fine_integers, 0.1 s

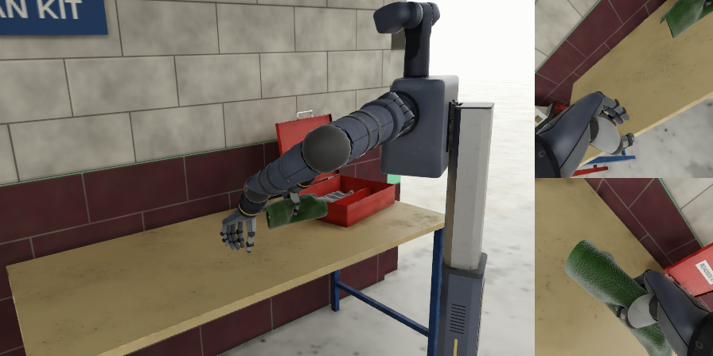R 484 -45 155, -5 -12 -99, 91 -41 0, 6, tips 17 40 122, 21 61 124, 4 60 124, -13 70 121, -28 78 109. L 432 372 195, -1 1 -100, -92 39 1, 24, tips 15 -27 124, 21 -66 125, 4 -66 125, -12 -67 121, -28 -69 109. Base. Camera -227 1323 697, 50 -83 -25, -86 -50 -4
48416,-4493,15518,25762,16595,-1627,610,1721,3989,12160,2072,6149,12407,380,6049,12400,-1261,6962,12129,-2763,7776,10929,43184,37220,19457,17379,-26136,-126,2398,1496,-2730,12432,2079,-6642,12506,389,-6615,12521,-1247,-6686,12147,-2783,-6882,10885,0,0,0

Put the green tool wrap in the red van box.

48187,-6764,16807,25645,16679,-1741,14,1733,5147,11733,2056,5433,12224,384,5859,12310,-1241,6802,12054,-2809,7728,10940,43116,37207,19491,17384,-26143,-128,2436,1496,-2709,12435,2077,-6663,12506,393,-6588,12527,-1245,-6692,12144,-2785,-6898,10887,0,0,0
